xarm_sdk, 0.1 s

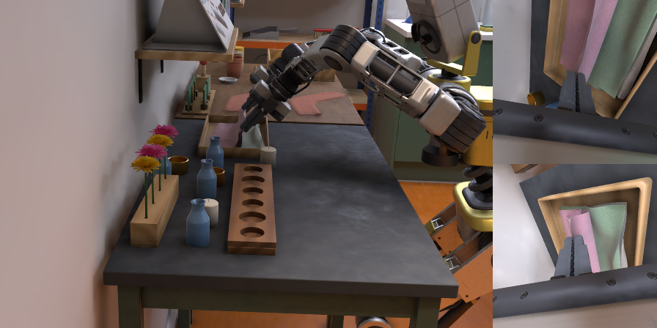R 569 -273 874, 65 7 -76, -75 -9 -65, 2. L 544 -63 874, 65 7 -76, -75 -9 -65, 2. Base. Camera 346 1585 1352, 11 -94 -33, -99 -13 3
right.set_servo_cartesian([569.0, -272.7, 873.5, -139.5, -0.4, -83.4])
right.set_gripper_position(15)
left.set_servo_cartesian([544.4, -62.5, 873.8, -139.2, -0.2, -83.3])
left.set_gripper_position(15)
base.move(0.0, 0.0, 0.0)

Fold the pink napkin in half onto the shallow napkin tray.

right.set_servo_cartesian([558.7, -274.8, 862.8, -141.6, -0.1, -83.4])
right.set_gripper_position(0)
left.set_servo_cartesian([533.4, -63.9, 864.1, -141.3, 0.0, -83.3])
left.set_gripper_position(14)
